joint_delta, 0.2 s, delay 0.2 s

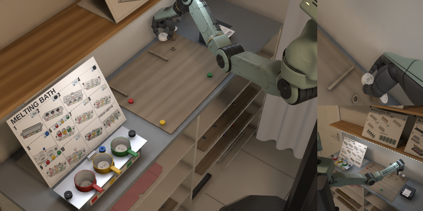R joints 62 59 51 22 -79 -36, 532 -654 79, 1 -1 -100, 91 -42 1, 22, tips 19 27 149, 20 85 150, 8 52 82, -13 49 73. Torso joints 561. Base. Camera 479 1081 1422, 3 -69 -72, -100 -4 0

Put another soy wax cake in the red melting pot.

R465434716478368583485t501506499i501494499m500501498r500501498 B500500500
